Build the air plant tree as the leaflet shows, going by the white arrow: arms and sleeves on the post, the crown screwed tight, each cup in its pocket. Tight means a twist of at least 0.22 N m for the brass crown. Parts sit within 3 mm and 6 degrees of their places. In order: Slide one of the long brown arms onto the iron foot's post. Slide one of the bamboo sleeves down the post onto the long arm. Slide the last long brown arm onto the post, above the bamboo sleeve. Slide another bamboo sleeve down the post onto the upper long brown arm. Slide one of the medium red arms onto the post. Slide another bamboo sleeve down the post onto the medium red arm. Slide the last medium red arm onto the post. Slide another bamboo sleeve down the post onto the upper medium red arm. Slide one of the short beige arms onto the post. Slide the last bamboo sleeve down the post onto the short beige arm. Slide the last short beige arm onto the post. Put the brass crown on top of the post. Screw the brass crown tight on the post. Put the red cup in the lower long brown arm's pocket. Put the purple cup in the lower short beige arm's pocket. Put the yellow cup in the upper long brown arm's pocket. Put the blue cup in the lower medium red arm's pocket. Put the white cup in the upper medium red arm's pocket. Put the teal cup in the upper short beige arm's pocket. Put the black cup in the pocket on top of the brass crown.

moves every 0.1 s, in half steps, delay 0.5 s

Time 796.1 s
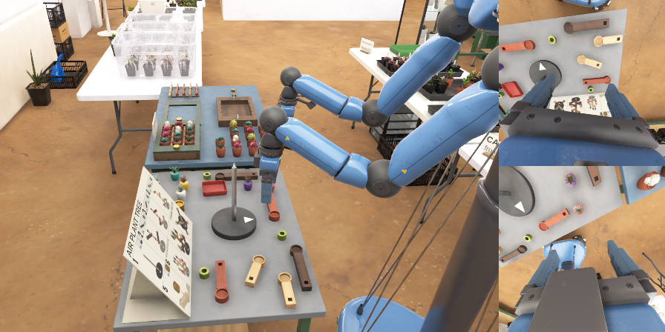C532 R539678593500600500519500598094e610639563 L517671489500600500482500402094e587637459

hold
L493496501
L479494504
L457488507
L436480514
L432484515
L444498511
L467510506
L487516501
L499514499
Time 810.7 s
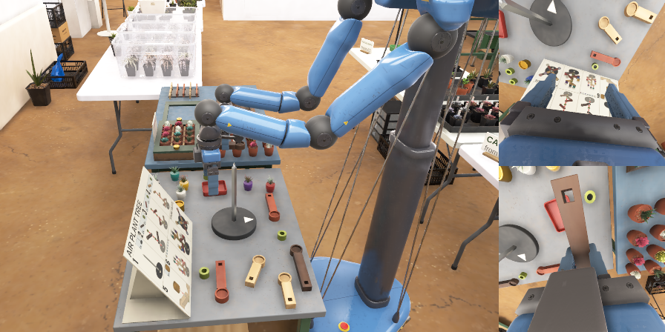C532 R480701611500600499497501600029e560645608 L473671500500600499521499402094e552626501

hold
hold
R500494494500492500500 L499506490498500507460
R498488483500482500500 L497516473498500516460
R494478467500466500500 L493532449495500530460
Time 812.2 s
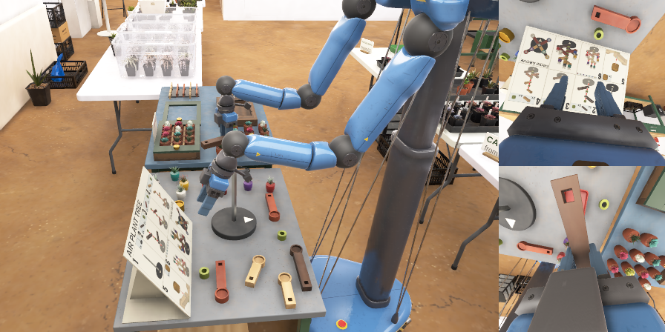C532 R480690602500600500443500582029e559643607 L467686484453588493516501401052e573642499

R491472440500434500500
R489474439500434500500
R491478437500434500500
R493482438500434500500
R493486438500434500500
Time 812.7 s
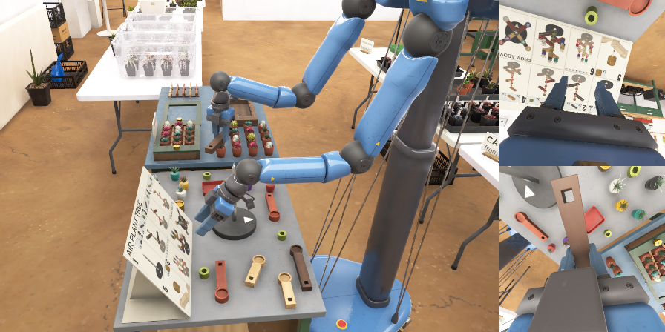C532 R476681586500600500405500531029e552640601 L466695475438578490516500401052e581644497

R495490439499436499500
R496492443497442500500
R497494453499452501500
R500496465499462501500
R499496476500474500500
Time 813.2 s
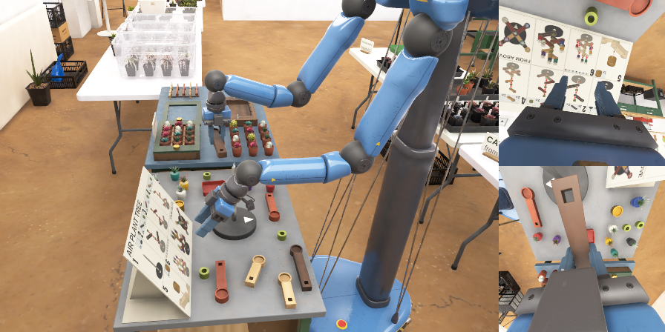C532 R473674568500600501405500469029e546635593 L466696475438578490516500401052e581645497

R500496486500486500500
R500498494500494500500
R501500499
hold
hold
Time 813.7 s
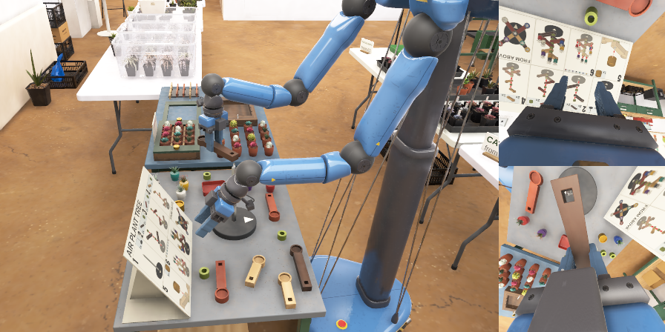C532 R472673554500600500434500425029e543631586 L466696475438578490516500401052e581645497

R503510500499498499500
R506520500
R504524499
R501522499
R500522500
R500522500
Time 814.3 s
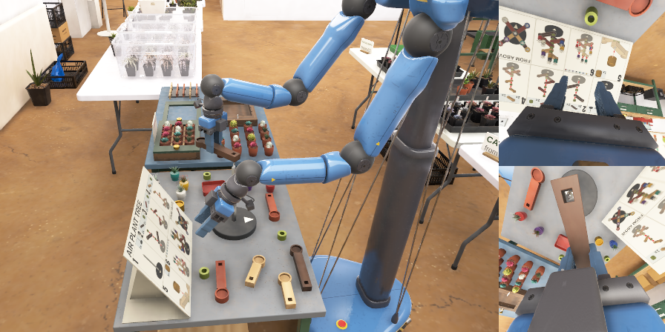C532 R472672552500600500438500422029e543631586 L466696475438578490516500401052e581645497

R501520501
R501518501
R503512500
hold
hold
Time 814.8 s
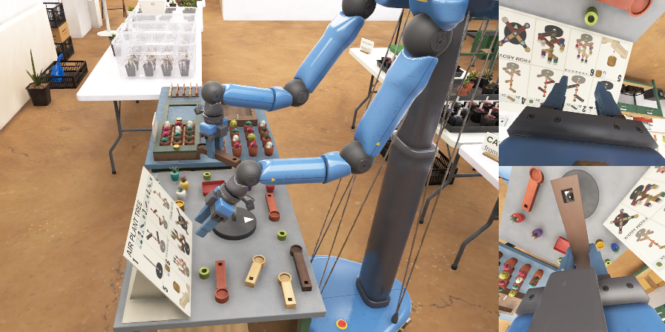C532 R473679552501600500438500421029e544631586 L466696475438578490516500401052e581645497

R501512499
R500528500
R501550501
R501568501
R500572500
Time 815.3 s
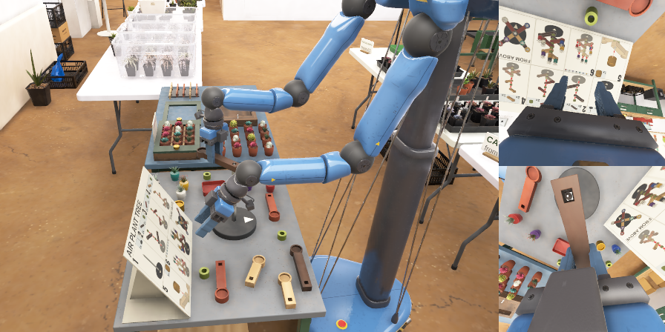C532 R473683552501600499438500421029e544632587 L466696475438578490516500401052e581645497

R500566500
R501548499
R503526500
R503510500
hold
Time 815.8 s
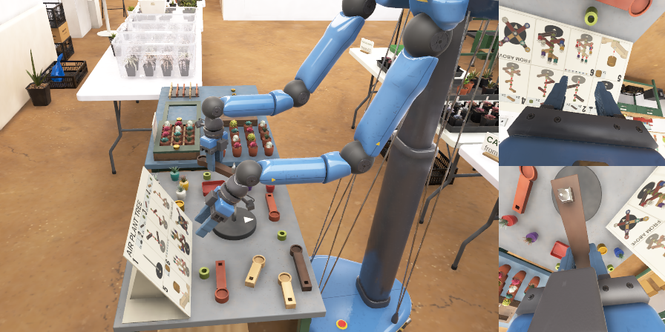C532 R473693552501600500438500421029e544632587 L466696475438578490516500401052e581645497

hold
hold
R500502500 L500502500
R500512500e499512501 L500512500e500512500
R501524501e501528501 L501524501e500528500
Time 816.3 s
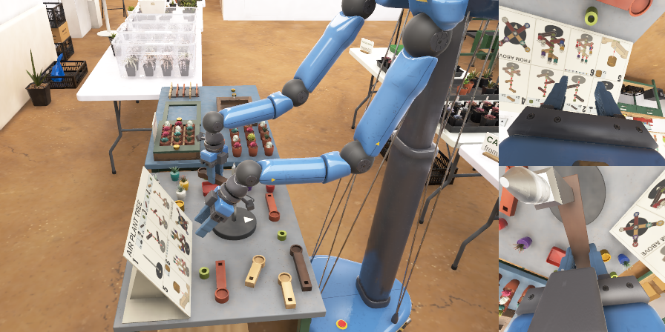C532 R473705552501600499438500421029e543631586 L466696475438578490516500401052e581645497

R503536500e501540501 L503538500e501538501
R501546499e499540499 L500546500e500540500
R501550499e497540500 L500550500e500542500
R500546500e497540500 L500546500e500542500
R500542500e500542500 L501540499e500542500
R503538500e501542501 L501538499e500542500
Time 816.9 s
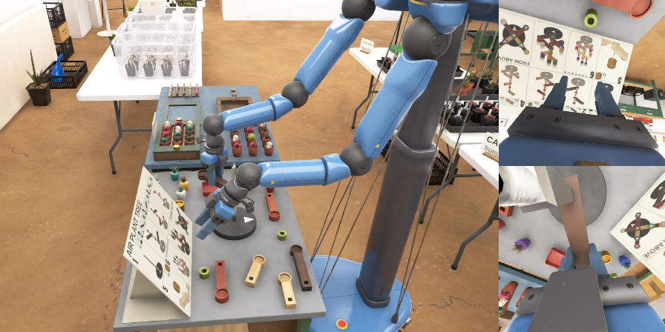C532 R473708552500600499438500421029e543634586 L466699475438578490516500401052e581647497

R503538500e501542501 L501538501e500540500
R501538501e500540500 L501538501e500540500
R500540500e500540500 L500540500e500540500
R501540499e500542500 L500540500e500542500
R501540499e500542500 L500540500e500542500
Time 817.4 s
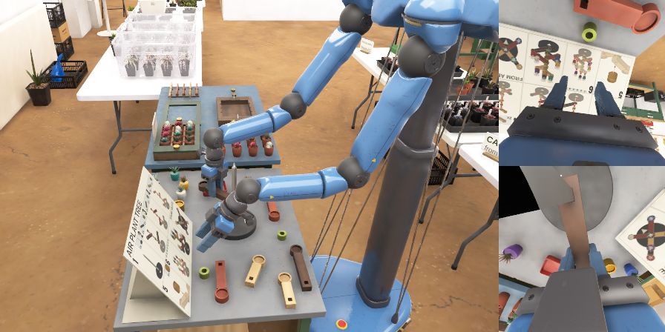C532 R473722552501600500438500421029e543648586 L466713475438578490516500401052e580661497

R503540500e501542501 L501540501e500542500
R501534501e501542501 L500534500e500540500
R501522501e503540503 L501522499e503538500
L501508499
hold
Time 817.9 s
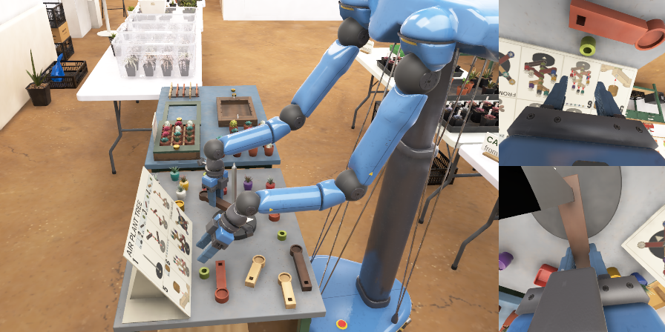C532 R473734552501600500438500421029e543659586 L466724475438578490516500401052e580673497

R501500499
hold
hold
hold
hold
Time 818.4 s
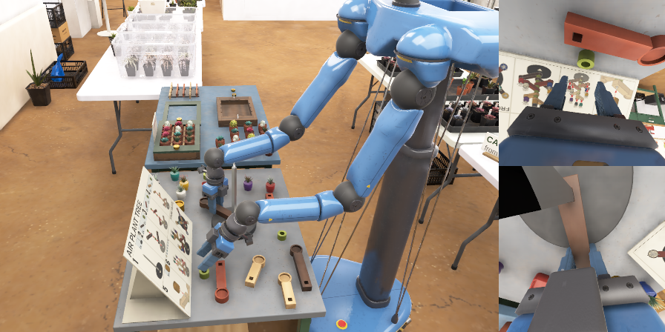C532 R473740552501600499438500421029e543667586 L466731475438578490516500401052e581680497

hold
R501500501500500500513 L503514500
L506530500
L504544499
L501550499
L500540500
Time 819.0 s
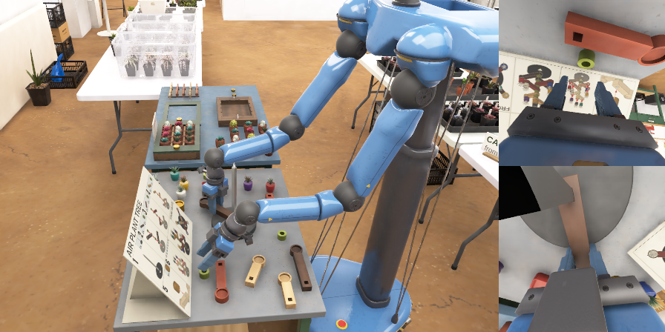C532 R473740552501600500438500421029e543666586 L466731475438578490516500401052e581680497

L501526501
L501512501
hold
hold
L500500500500500500468
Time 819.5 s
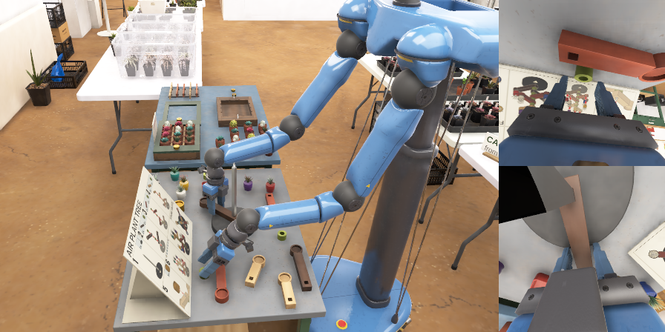C532 R473740552501600500438500421042e543666586 L467741475438578490516500401052e580679497

hold
hold
hold
hold
hold
hold
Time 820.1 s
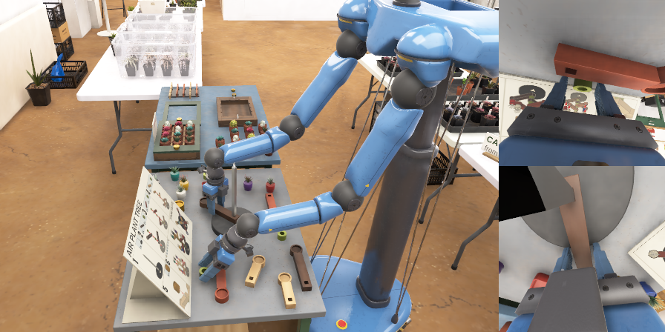C532 R473740552501600500438500421042e543666586 L467743475438578490516500401051e579679497

hold
R500488500 L500488500
R500474500 L501474501
R500458500 L501454501
R500442503 L503436506500502500500
R500434514 L506422527500510500500
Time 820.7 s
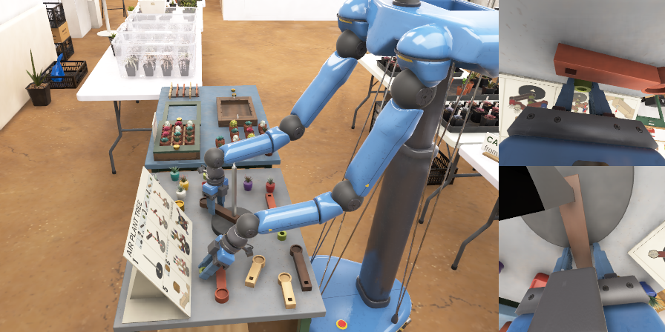C532 R473740552501600500438500421042e543666586 L466743475438578490516500401030e579679497

R496438531 L510414548500518500500
R491454555 L512416565500522500500
R489472573 L515420577500526500500
R491494566 L517422580501522499500
R493510545 L520420577501516499500
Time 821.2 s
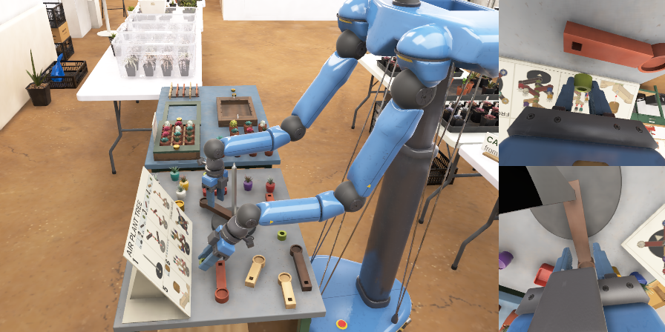C532 R472727553500600499438500421042e545668587 L467729478438578492513500401030e582680498

R496516523 L522418576500510500500
R498516507500500500500 L523418571
L525416570
L525416570501498499500
L526418574
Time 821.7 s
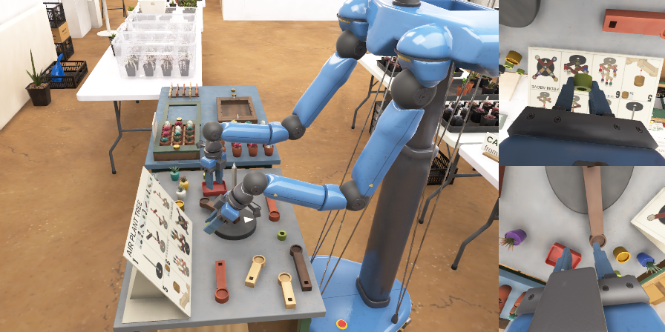C532 R470722569501600499438500421042e545669594 L472706498437578504494500400030e585681501

R500500500 L527420576
L529432574500502500500
L532446572500508500500
L531464565501512501500
L527482555501514501500
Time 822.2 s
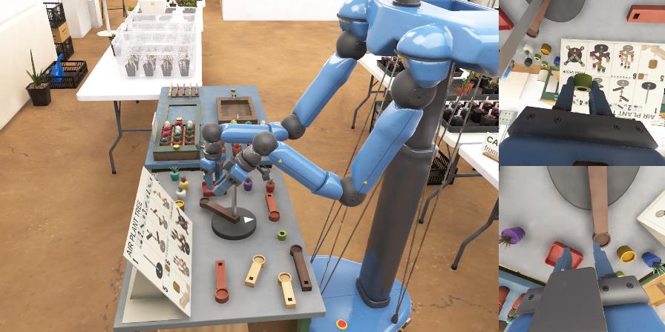C532 R470724570501600499438500421042e545670594 L478686515437578504493500400030e584681506

L519492537500512500500
L512496522501508499500
L505498511
hold
hold
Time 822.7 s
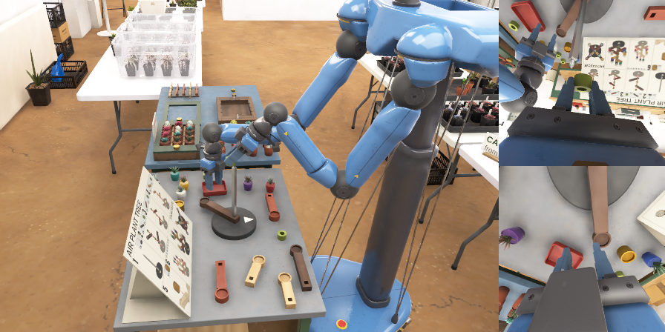C532 R470724570501600499438500421042e545670594 L487671536437577509485500401030e580679513

hold
L501510499
L503520500499500501500
L501522501
L500522500
L500522500
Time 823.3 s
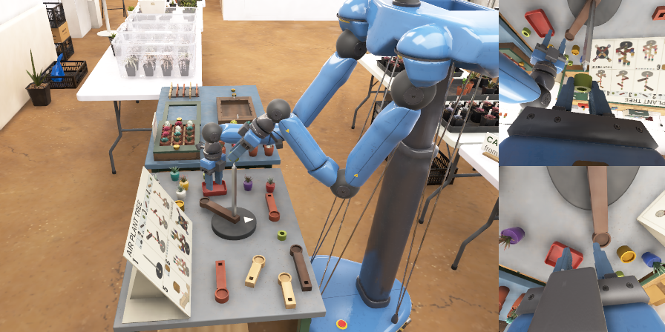C532 R470724570501600499438500421042e545670594 L488671539438578512482501402030e580679514

L500522500
L500522500
L500526500
L503540500
L503556500
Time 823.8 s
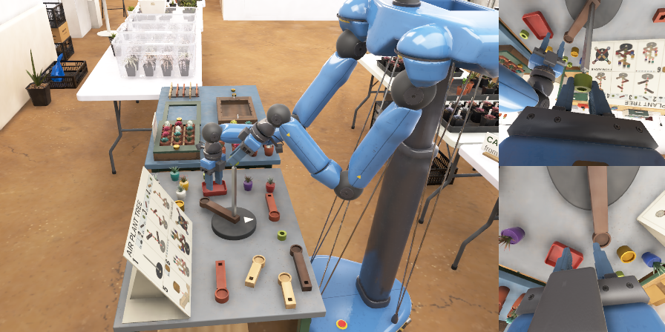C532 R470724570501600499438500421042e545670594 L488676539438577511482500402030e584681512

L500570500
L500580500
L501582499
L501582499500500500500
L500582500
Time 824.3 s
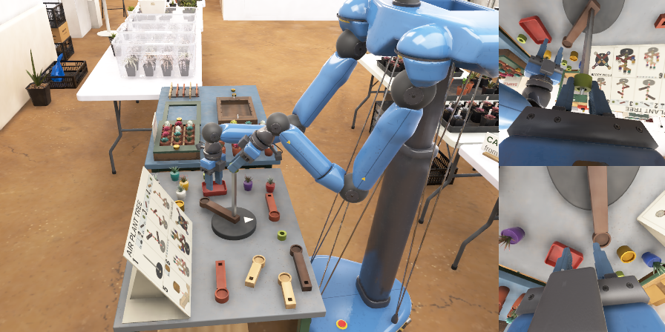C532 R470724570501600499438500421042e545670594 L488685539438577511482500402030e590682511

L500582500
L500582500
L500580500
L501568499
L501552499
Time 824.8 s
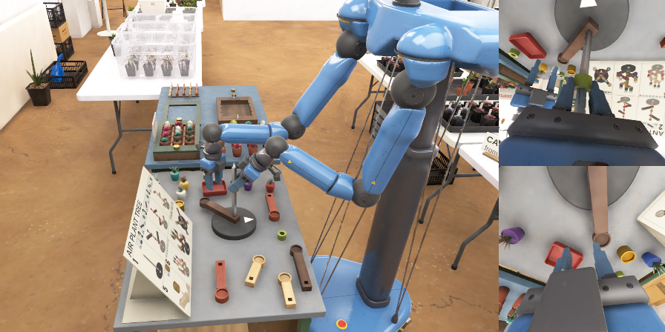C532 R470724570501600499438500421042e545670594 L488705539438578511482500402030e597684508

L500534500
L501520501
L501510501
hold
hold
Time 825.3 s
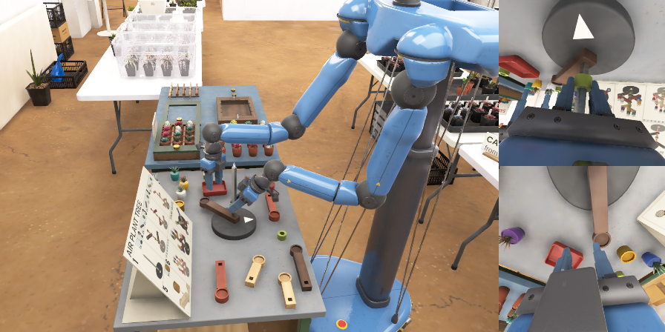C532 R470724570501600499438500421042e545670594 L488727539438578511482500402030e600684507

L500500500500500500515
hold
hold
hold
hold
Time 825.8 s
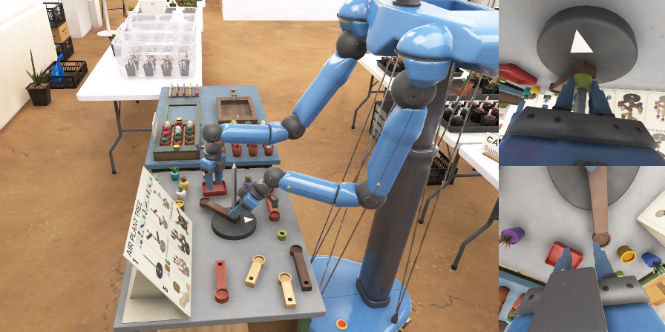C532 R470724570501600499438500421042e545670594 L488732539438577511482500402030e601684507

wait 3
L507490499
L516480496
L526468495
L536458491499498499500
L546460484499492496500
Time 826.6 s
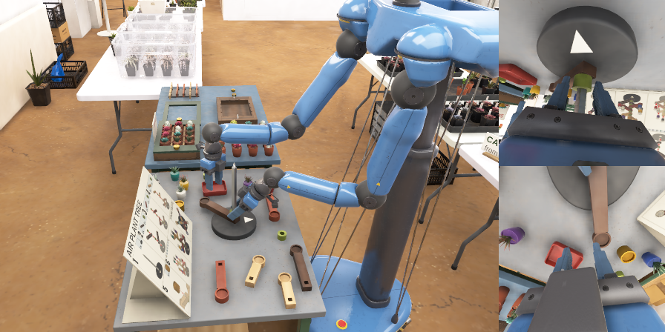C532 R470724570501600499438500421042e545670594 L488732539438578511482500402045e601684507

L552474473500482494500
L549504462500466489500
L545532452501456483503
L540542452501456483500
R500500500 L534536460500460486500
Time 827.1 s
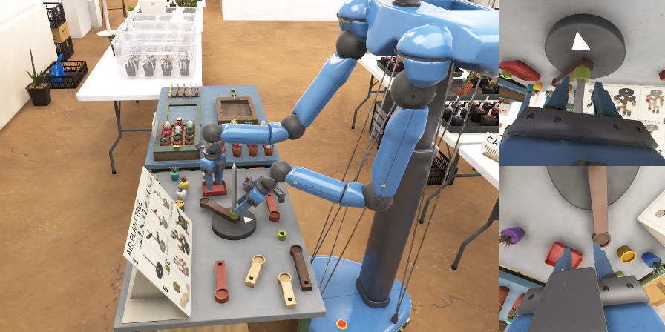C532 R470724570501600499438500421042e545670594 L496724536439578509484500401045e608685505

L525524474500472489500
L515516483500484494500
L507506490500492497500
hold
hold
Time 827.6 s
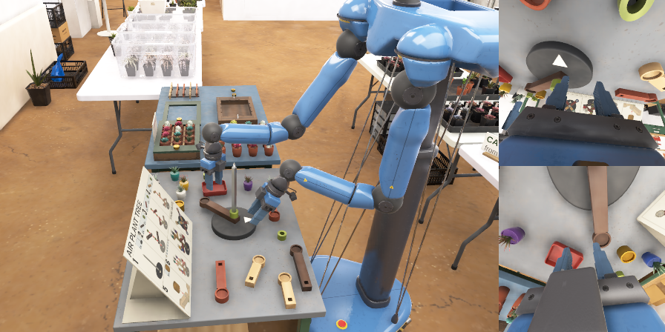C532 R470724570501600499438500421042e545670594 L508730525449586489521500402048e613685503

hold
R500496500 L501498501
R500486500e500486500 L501488501e500486500
R500472500e500470500 L500472500e500470500
R500460500e500460500 L500458500e500460500
R503450500e500460500 L500450500e500460500
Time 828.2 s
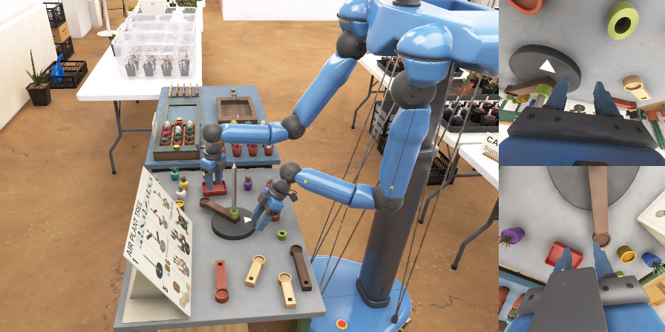C532 R470724570501600499438500421042e545670594 L510732523453587486528500404048e613685503

R501446501e500460500 L500448500e500460500
R500454500e500460500 L500456500e500460500
R500460500e500460500 L500460500e500460500
R500462500e500460500 L500460500e500460500
R500462500e500460500 L500462500e500460500
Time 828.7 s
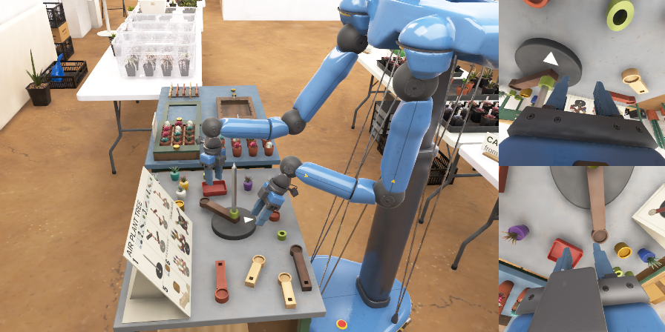C532 R470715570501600499438500421042e545662594 L510723523453587486528500404048e613677503

R500460500e500460500 L500460500e500460500
R500462500e500460500 L500462500e500460500
R500462500e500460500 L501462501e500460500
R500460500e500460500 L501460501e501460499
R500464500e500460500 L500464500e501460499
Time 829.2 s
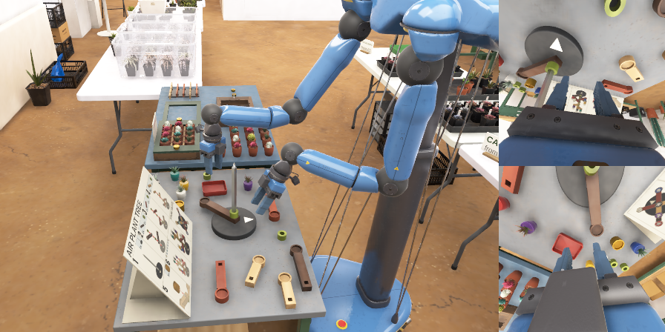C532 R470703570501600499438500421042e545651594 L510712523453587486528500404048e613666503

R501476499e500466500 L500478500e501464499
L500492500
hold
L500498500
hold
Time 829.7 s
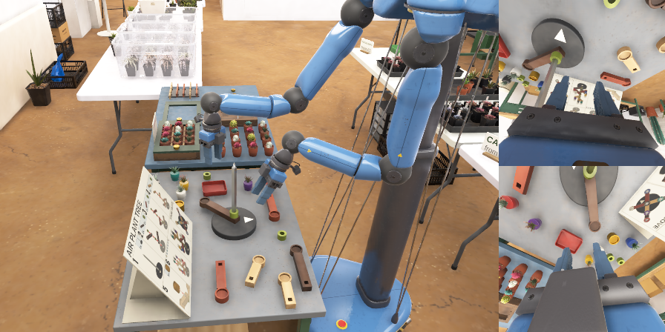C532 R470693570501600499438500421042e545640594 L510701523453587486528500404048e613655503

hold
R500498508499508499509 L507504493501492499500
R498498516496518496500 L516510485503484494500
R496498528492534491500 L528518471505472490500
R494500541486548488500 L538528459506458486500
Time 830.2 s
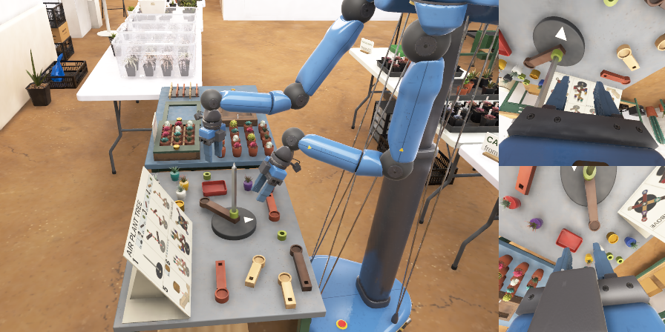C532 R470692570501600499438500421042e545638594 L510700523453587486528500404048e613653503

R491500549482558487500 L548534449509448483500
R490500551481562488500 L553536448512444483500
R488498552479564492500 L555538448513442485500
R488498552478564494500 L555538448515442486500
R486498552477564496500 L555538448517442486500
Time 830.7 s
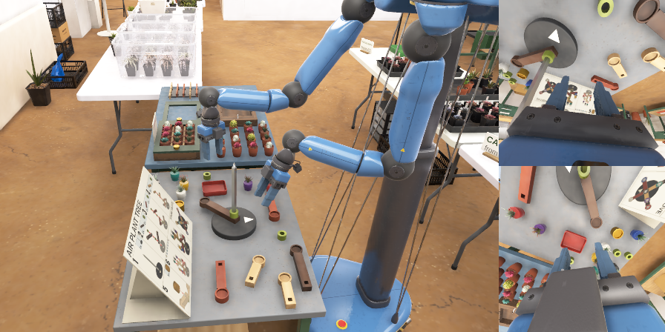C532 R469692574505600494424500435051e544637596 L515703518461590481544501410048e613653503

R484498553477564499500 L552538451519442488500
R484498553477566502500 L551538452520442492500
R481498553477566505500 L551536452520442495500
R481498556478564509500 L548536455519446496500
R480498557480562511500 L541536462517452498500
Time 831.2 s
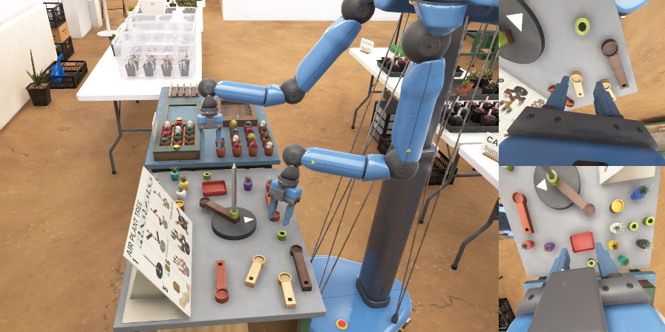C532 R465692590501595469400500495051e544639609 L531715502488597480587501451048e617653503

R480498555483562514500 L531540471513464499500
R481502553485558514500 L519540482506478500500
R484510545488546514500 L509532492503490500500
R488516534493534510500 L502520496
R494520520497520506500 L499510499
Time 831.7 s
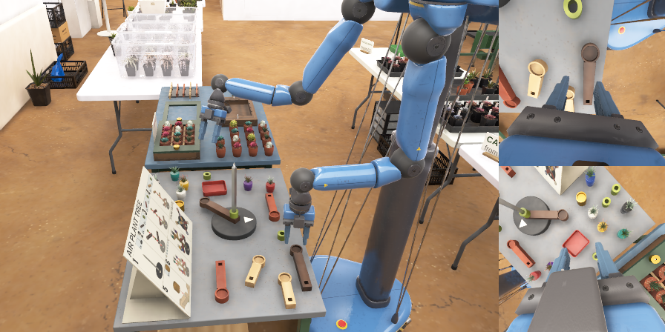C532 R460691605472586457416500555051e555644617 L544726490500600497600500501048e622652505

R500520506
R501512499
hold
hold
hold
